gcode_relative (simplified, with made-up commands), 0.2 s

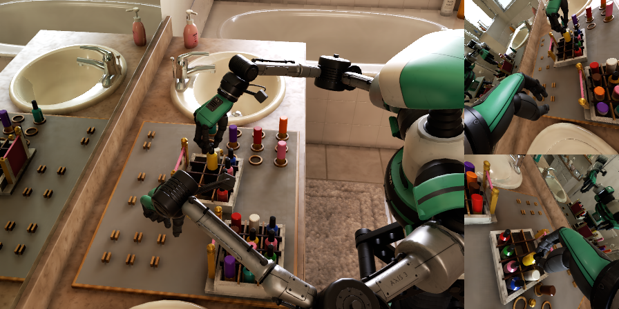R 574 -150 148, 3 3 -100, 74 67 4, 6, tips 15 37 124, 24 57 125, 6 59 125, -10 43 56, -22 42 51. L 600 197 205, 0 -1 -100, -50 87 -1, 14, tips 15 -32 124, 24 -61 125, 6 -61 126, -10 -40 66, -21 -40 59. Base. Camera 391 873 972, 10 -76 -64, -99 -12 -1

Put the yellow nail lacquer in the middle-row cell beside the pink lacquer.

T1 G91 G1 X-0.1 Y0.3 Z-20.7 A0.0 B0.0 C0.0 S0.0
T2 G91 G1 X0.0 Y0.0 Z0.0 A0.0 B0.0 C0.0 S13.8
